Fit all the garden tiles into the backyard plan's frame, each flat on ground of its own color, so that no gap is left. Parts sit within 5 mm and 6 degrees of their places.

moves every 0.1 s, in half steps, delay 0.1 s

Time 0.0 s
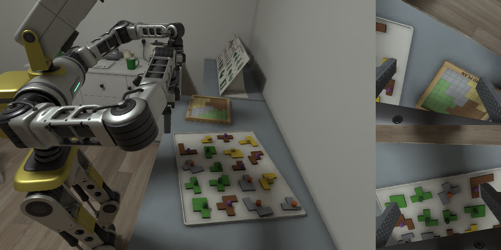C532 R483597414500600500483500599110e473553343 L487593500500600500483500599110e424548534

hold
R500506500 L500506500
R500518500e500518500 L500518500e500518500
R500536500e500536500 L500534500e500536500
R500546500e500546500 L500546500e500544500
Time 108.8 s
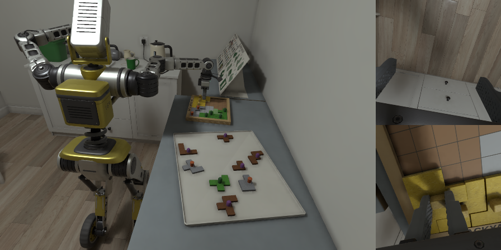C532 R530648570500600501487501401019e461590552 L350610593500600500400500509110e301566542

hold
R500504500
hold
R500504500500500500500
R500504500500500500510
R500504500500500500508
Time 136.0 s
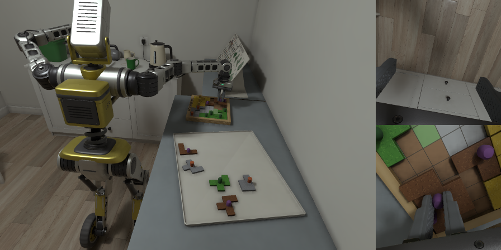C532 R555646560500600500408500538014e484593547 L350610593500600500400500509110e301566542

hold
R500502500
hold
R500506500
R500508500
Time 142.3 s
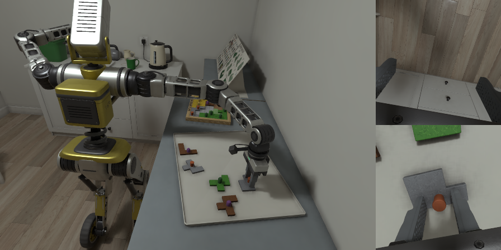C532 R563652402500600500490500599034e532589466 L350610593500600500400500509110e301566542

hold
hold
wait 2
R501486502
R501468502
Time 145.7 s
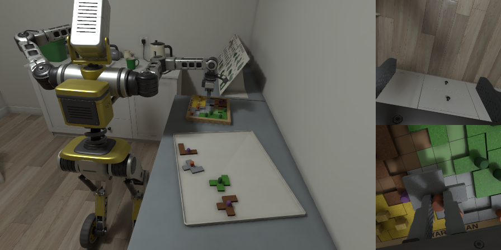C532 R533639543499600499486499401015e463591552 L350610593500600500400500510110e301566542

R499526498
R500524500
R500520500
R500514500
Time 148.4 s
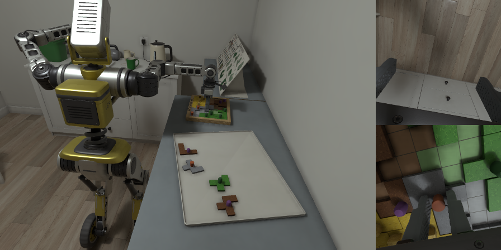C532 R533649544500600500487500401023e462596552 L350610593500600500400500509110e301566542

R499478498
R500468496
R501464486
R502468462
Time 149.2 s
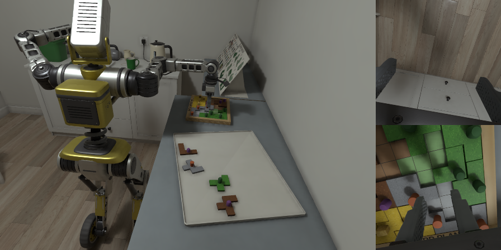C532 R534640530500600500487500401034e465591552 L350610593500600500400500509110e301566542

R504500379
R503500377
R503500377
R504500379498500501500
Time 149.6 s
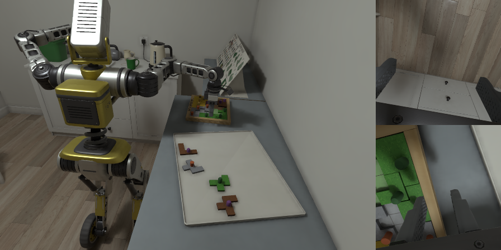C532 R535640503500600500487500401034e479591549 L350610593500600500400500509110e301566542

R504500379
R503500377
R503500377
R504500379e592502422
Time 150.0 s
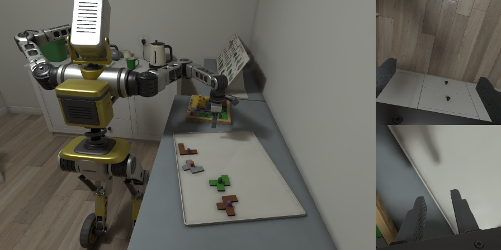C532 R535640476500600500487500401034e500590539 L350610593500600500400500509110e301566542

R504500379500502500500
R503500377
R503500377
R504500379
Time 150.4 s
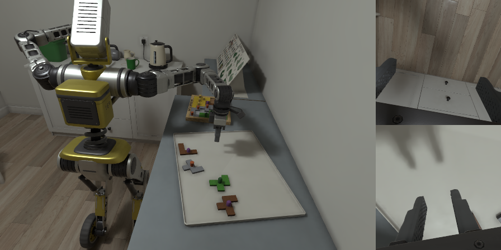C532 R536640449499600501486500401034e520589519 L350610593500600500400500510110e301567542

R504498379
R503498377
R503500377
R503500377
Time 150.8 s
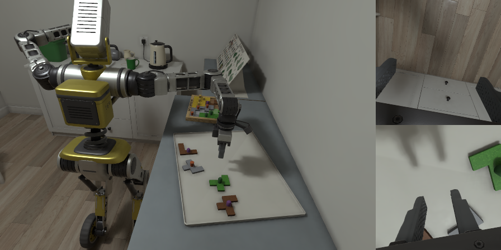C532 R537639423499600501486500401034e531588494 L350610593500600500400500509110e301567542

R504502379
R504504379
R504506383499502498500
R504510395
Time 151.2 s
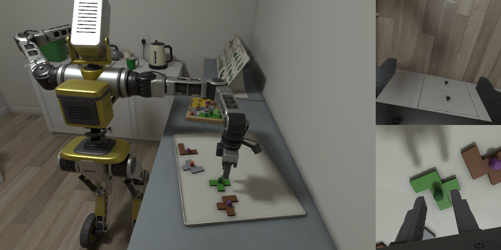C532 R538640399499600501486500401034e532589467 L350610593500600500400500509110e301567542

R504514416
R503516443
R503514469
R504510486
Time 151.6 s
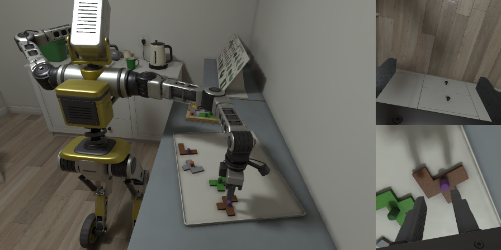C532 R538643377499600501486501401034e527590448 L350610593500600500400500509110e301567542

R503506496
hold
hold
R503510501500498500500
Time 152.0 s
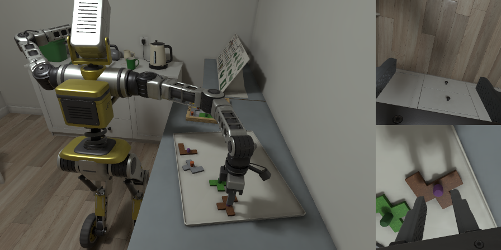C532 R539644375500600500485500401034e526591446 L350610593500600500400500509110e301567542

R502520499
R502526499500498500500
R500528500
R500524500
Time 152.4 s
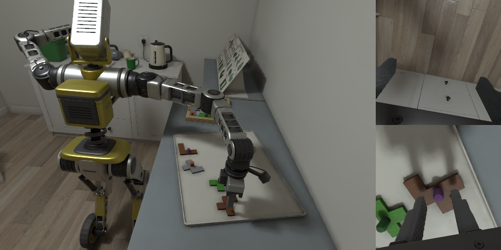C532 R539648375500600500487500401034e526591446 L350610593500600500400500509110e301567542

R500518500
R500510500
hold
hold
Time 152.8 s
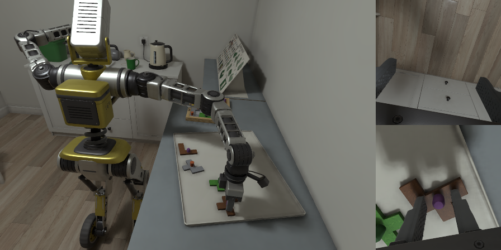C532 R539652375500600500487500401034e526592446 L350610593500600500400500509110e301567542

R500498500500500500466
hold
R500500500
hold
hold
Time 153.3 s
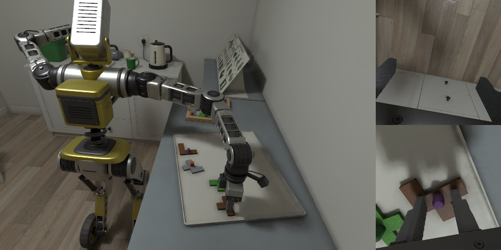C532 R539652375500600500487500401034e526592446 L350610593500600500400500509110e301567542

hold
hold
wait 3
R500486500
R500468500
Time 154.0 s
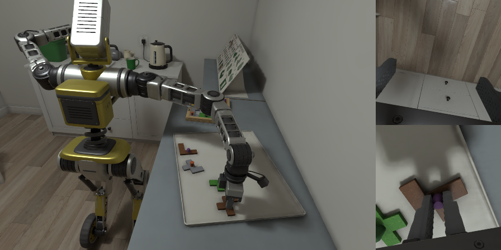C532 R539652375500600500487500401014e526592446 L350610593500600500400500509110e301567542

R499450503
R501442511500498500500
R503450530500492500500
R503464551500488500500
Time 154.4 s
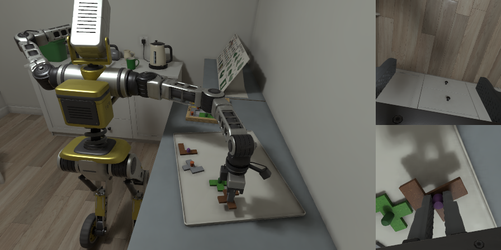C532 R539642376500600500488500401014e526590447 L350610593500600500400500509110e301567542

R507480579500484500500
R509492600501478502500
R512500612501476502500
R511502615501476502500
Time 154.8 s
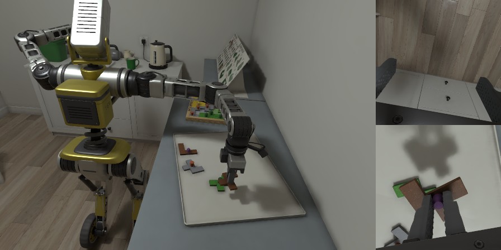C532 R540637392500600500500500400014e532589464 L350610593500600500400500509110e301567542

R509502616501474502500e503502613
R509500616501474502500e494506613
R510500618501476502500e484504612
R510502618503476501500e475502608
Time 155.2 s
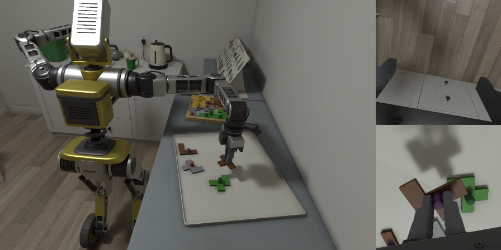C532 R543637417500600499519499402014e532589489 L350610593500600500400500509110e301567542

R509502616502474499500e464506604
R511500615500474500500
R511500615501476502500
R511500615501476502500
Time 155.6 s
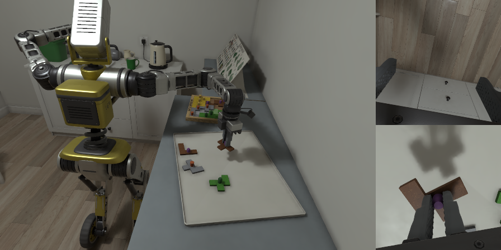C532 R544637440500600500535499407014e524590512 L350610593500600500400500509110e301567542

R511500615500474500500
R511500615502474499500e434508575
R511500615503476501500
R511500615501476502500
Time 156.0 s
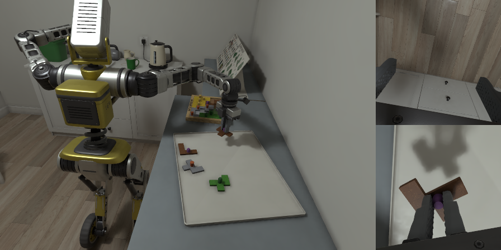C532 R547637466500600499553499415014e510591531 L350610593500600500400500509110e301567542

R511500615500474500500
R511500615502474499500
R511500615502476499500
R509500616500476500500
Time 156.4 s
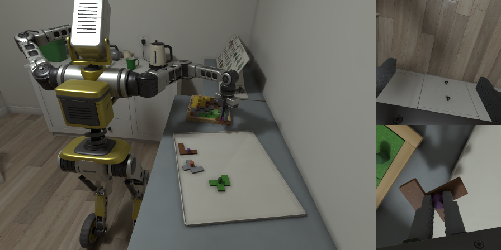C532 R549638494500600500570500429014e496591542 L350610593500600500400500509110e301567542

R509500616500474500500
R511500615501474502500
R511500615503476501500e474502510
R510500613502476499500
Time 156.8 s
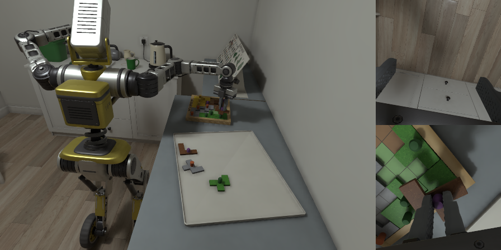C532 R551638520499600499582500443014e485591547 L350610593500600500400500510110e301567542

R509500603502478499500
R510502588502480499500
R507508562500486500500
R502514538500492500500
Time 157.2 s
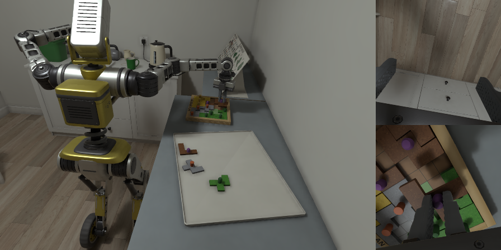C532 R553638543500600500591500458014e482591548 L350610593500600500400500509110e301566542

R501520515
R502526504
R502526499
R500524500
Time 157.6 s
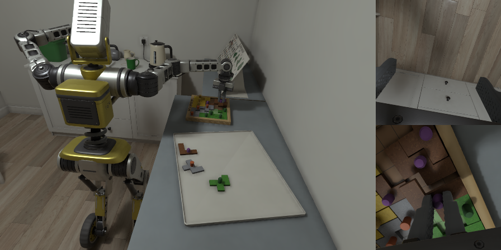C532 R554642548500600500592500461014e482593548 L350610593500600500400500509110e301566542

R499520498
R500514500
R500506500
hold
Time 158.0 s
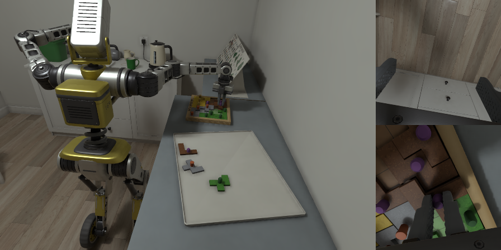C532 R554646548500600500592500461014e482595548 L350610593500600500400500509110e301566542

hold
hold
R500502500
R500506500
R500510500
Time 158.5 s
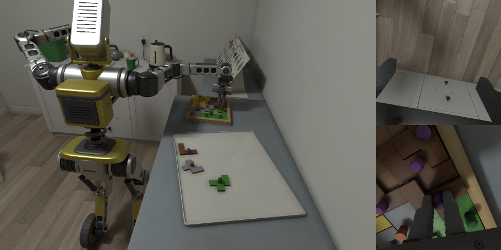C532 R554647548500600500592500461014e482595548 L350610593500600500400500509110e301566542

R500512500
R500512500
hold
hold
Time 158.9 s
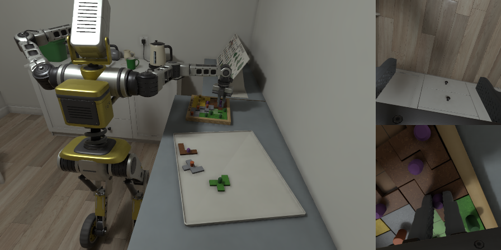C532 R554649547499600500592500461014e482596548 L350610593500600500400500509110e301566542

hold
R500504500500500500510
R500504500500500500508
hold
hold
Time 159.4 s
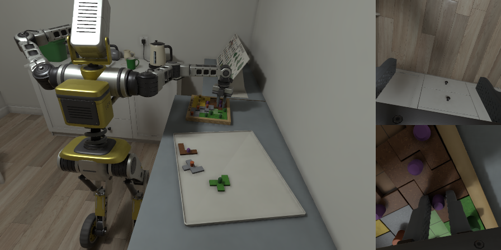C532 R554650547499600500592500461022e482596548 L350610593500600500400500509110e301566542

R500494500
R500484500
R499472498
R500464496
R498464483500502500500
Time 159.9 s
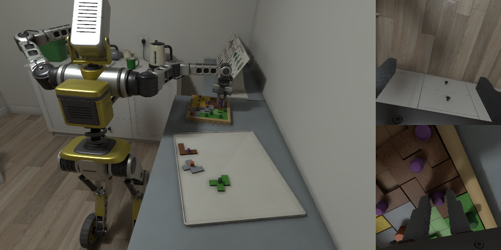C532 R554646547500600500592500461022e482595548 L350610593500600500400500509110e301566542

R496470459500504500500
R491482434500508500512
R487492409500510500500
R485498394500512500500
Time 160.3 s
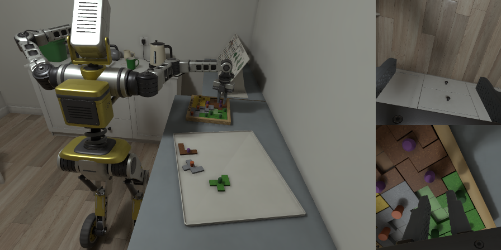C532 R552640539500600500591500458034e481592548 L350610593500600500400500509110e301566542

R485500385500514500500
R485502382498514501500
R485500382498514501500e542512481
R485500385498514501500e546508479
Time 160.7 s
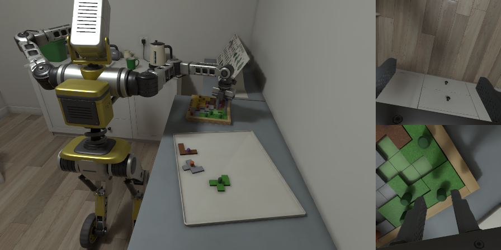C532 R549640514500600500586500449034e485592547 L350610593500600500400500509110e301566542

R485500385500514500500e555504472
R485500385500514500500e560504467
R485500382498512501500
R484502383498512501500
